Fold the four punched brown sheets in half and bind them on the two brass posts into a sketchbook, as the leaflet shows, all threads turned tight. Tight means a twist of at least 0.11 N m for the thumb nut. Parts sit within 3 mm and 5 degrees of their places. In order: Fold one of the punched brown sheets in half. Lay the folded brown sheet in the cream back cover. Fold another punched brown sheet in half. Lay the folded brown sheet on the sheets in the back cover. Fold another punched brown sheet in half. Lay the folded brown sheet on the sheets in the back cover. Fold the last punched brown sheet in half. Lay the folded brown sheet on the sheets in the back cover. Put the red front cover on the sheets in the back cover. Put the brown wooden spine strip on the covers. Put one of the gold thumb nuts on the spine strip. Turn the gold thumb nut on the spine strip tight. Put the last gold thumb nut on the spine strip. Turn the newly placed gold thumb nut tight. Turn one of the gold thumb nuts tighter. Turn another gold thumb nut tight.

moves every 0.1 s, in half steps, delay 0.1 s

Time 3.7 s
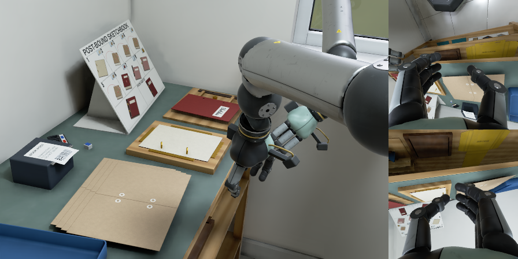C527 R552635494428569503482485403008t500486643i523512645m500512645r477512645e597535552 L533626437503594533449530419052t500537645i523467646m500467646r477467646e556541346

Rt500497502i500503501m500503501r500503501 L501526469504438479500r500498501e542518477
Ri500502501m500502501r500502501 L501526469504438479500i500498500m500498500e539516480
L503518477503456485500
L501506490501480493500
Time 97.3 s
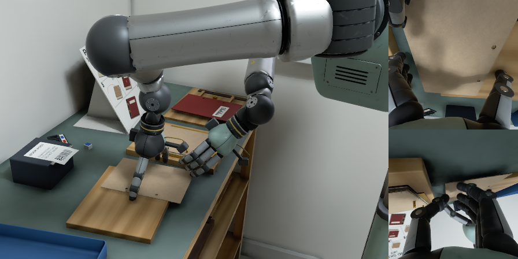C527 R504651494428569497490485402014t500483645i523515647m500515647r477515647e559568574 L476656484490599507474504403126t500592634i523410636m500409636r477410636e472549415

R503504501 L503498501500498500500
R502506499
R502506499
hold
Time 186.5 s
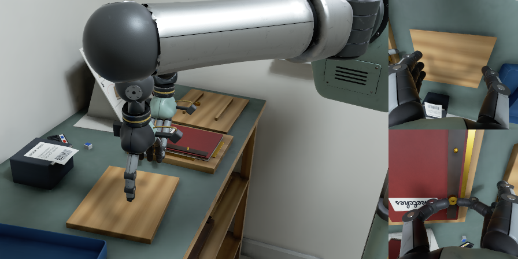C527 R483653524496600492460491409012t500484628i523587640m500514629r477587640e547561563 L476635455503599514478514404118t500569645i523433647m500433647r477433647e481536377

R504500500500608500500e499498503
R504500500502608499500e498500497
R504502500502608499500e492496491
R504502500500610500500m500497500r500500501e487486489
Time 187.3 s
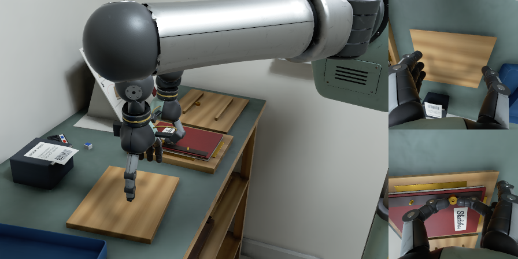C527 R483653524493600504413492549012t500484628i523587640m500514630r477587641e545560559 L476635455503599514478514404118t500569645i523433647m500433647r477433647e481536377

R504502500501536502500
Rr500500499
hold
hold
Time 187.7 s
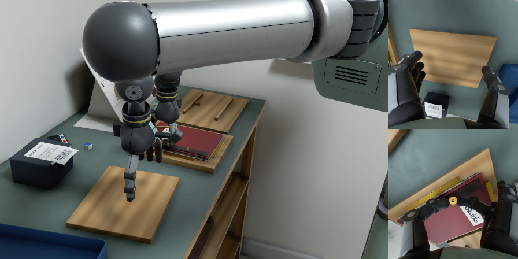C527 R483653524493600506430491571012t500484628i523587640m500514630r477586641e545562558 L476635455503599514478514404118t500569645i523433647m500433647r477433647e481536377

R503502501500496500500t500501500m500498500r500501500
R504502500500494500500t500499500m500499500r500500501e497492499
R504502500500492500500m500501500
R504502500500492500500m500501500
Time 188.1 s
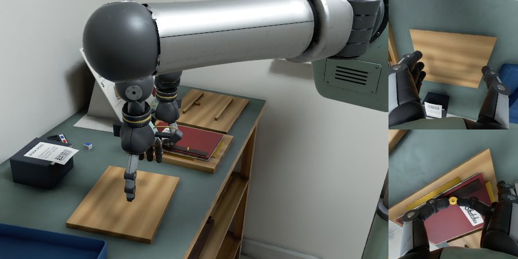C527 R483653524493600506428491569012t500484628i523587640m500514630r477587641e545561559 L476635455503599514478514404118t500569645i523433647m500433647r477433647e481536377

R504500500500464500500t500498500m500502500
R503500501500418500500t500498500m500502501
R503498501498390501500t500496500m500504501
R504498500498384501500t500497500e500470516
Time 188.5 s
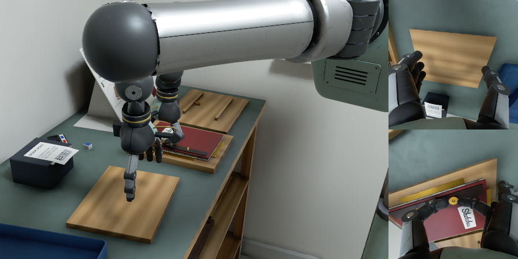C527 R483653524492600503407491534016t500482628i523587640m500516630r477587641e546558562 L476635455503599514478514404118t500569645i523433647m500433647r477433647e481536377

R503498501498384501500
R503498501498384501500i500505497r500505496
R503498501498382501500i500510493r500510493
R503498501498382501500t500499501i500512492r500512492e485462490
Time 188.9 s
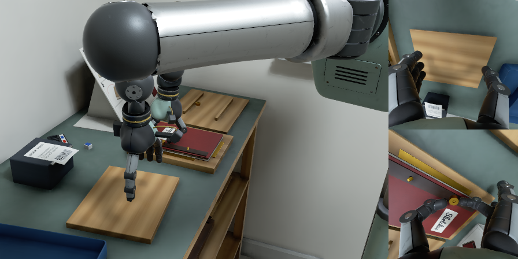C527 R483653524492600497409491460021t500480628i523588640m500519630r477587641e546553563 L476635455503599514478514404118t500569645i523433647m500433647r477433647e481536377

R503498501498384501500i500510493r500510492
R503496501498384501500i500506495r500507495
R503498501496384500500
R503498501491386500500i500503497r500503498
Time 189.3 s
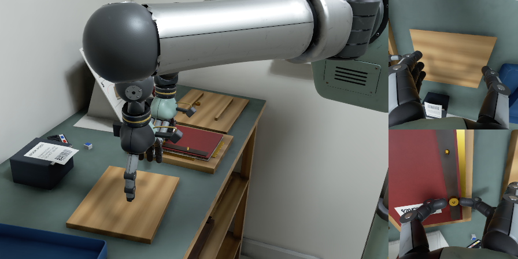C527 R483653524499600490484490402022t500479629i523600632m500519630r477600631e542544559 L476635455503599514478514404118t500569645i523433647m500433647r477433647e482536377

R503496501490384499500e474472453
R504496503492386498500
R501496502494386497500
R502498499496390497500e478496432
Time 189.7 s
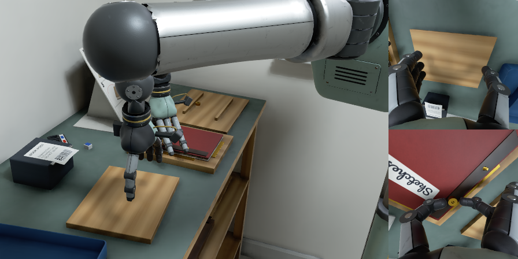C527 R483653524509599488557485419022t500479629i523600632m500519630r477603629e538539552 L476635455503599514478514404118t500569645i523433647m500433647r477433647e481536377

R502498499498388501500e483514445
R503498501498388501500e491526455
R504498500499384503500e494524469
R506502499498384505500e502520495
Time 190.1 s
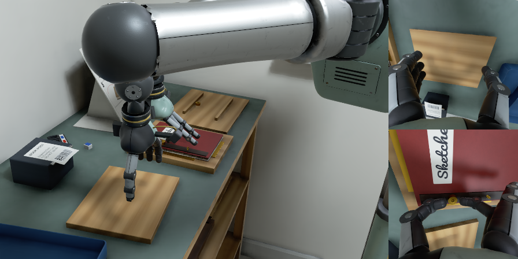C527 R483652524516599500599484500022t500479629i523600631m500519630r477603629e534541540 L476635455503599514478514404118t500569645i523433647m500433647r477433647e481536377

R505500502496384509500e505510520
R505500502493384508500e507500528
R504500503494386506500e508494523
R503500501496384505500
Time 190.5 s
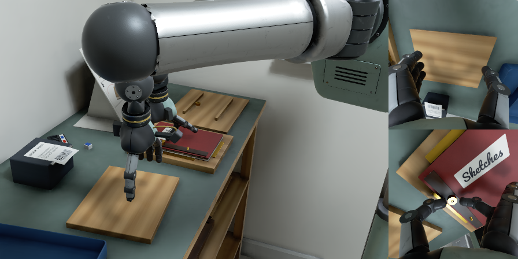C527 R483653524508599507571489569022t500479629i523600631m500519630r477603629e535542544 L476634455503599514478514404118t500569645i523433647m500433647r477433647e481536377

R502498499497384502500e505486513
R503496501498384501500
R505500502498384501500
R503498501498384501500
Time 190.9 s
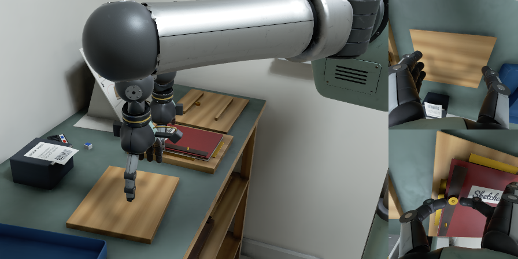C527 R483653524498600509481491598022t500479629i523600631m500519630r477603629e536535548 L476635455503599514478514404118t500569645i523433647m500433647r477433647e481536377

R504498500499410498500
R504498500500458500500
hold
hold
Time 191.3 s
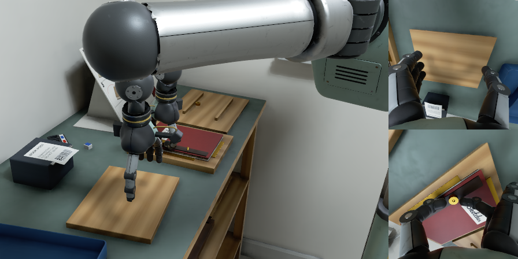C527 R483653524494600507434491575022t500479629i523600631m500519630r477603629e536531548 L476635455503599514478514404118t500569645i523433647m500433647r477433647e481536377

Rt500502500i500503498m500499501
Rt500505500m500496501
Rt500505500m500495500
Rt500504500m500495500
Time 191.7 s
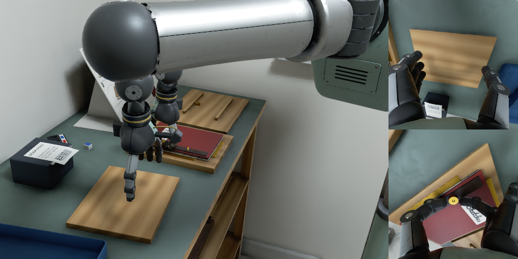C527 R483653524494600507435491575020t500480629i523602630m500518631r477603629e536531548 L476635455503599514478514404118t500569645i523433647m500433647r477433647e481536377

Rt500504500m500500499
Rt500501500
Rt500500499i500499501m500496498r500499501
Ri500494505m500494498r500496503
R503498501500504500500r500494505
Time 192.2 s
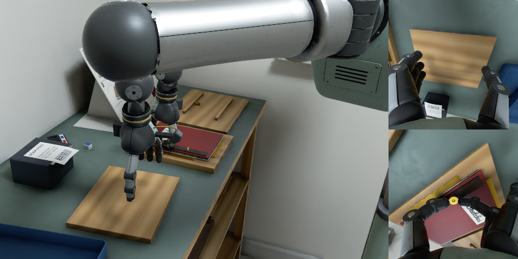C527 R483653524494600507435491575014t500484629i523601630m500515630r477601631e536531548 L476635455503599514478514404118t500569645i523433647m500433647r477433647e481536377

R502498499500530500500t500501499i500494505r500494505
R502498499500562500500t500502499i500494505r500494505
R502498499500588500500i500493505r500494504
R502498499500602500500r500497502
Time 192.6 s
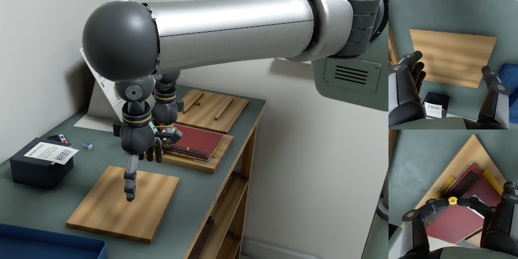C527 R483653524497600508471492595013t500483629i523593637m500514630r477594637e536536548 L476635455503599514478514404118t500569645i523433647m500433647r477433647e481536377

R500498500502608499500m500496499r500498501
R503500501502610499500i500497502r500496502
R503500501504610500500t500502499i500497502
R503498501507610496500r500496502
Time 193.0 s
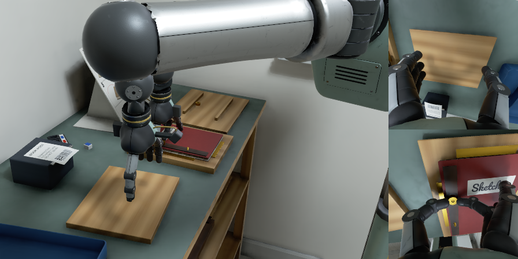C527 R483653524505600508551491585012t500484628i523589640m500513630r477589639e536544547 L476635455503599514478514404118t500569645i523433647m500433647r477433647e481536377

R503498501508610493500
R503498501507610492500e494528460
R503498501503610494500m500496499e495514475
R504498503503610496500e499510494
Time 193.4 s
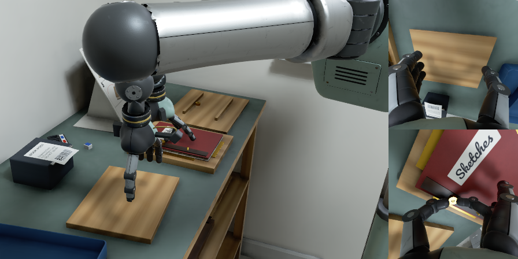C527 R483653524515599504594485529012t500484628i523588640m500513630r477587640e536549542 L476635455503599514478514404118t500569645i523433647m500433647r477433647e481536377

R505498502501610497500e503510514
R505500502502610499500
R505500502502612499500
R505500502503612501500
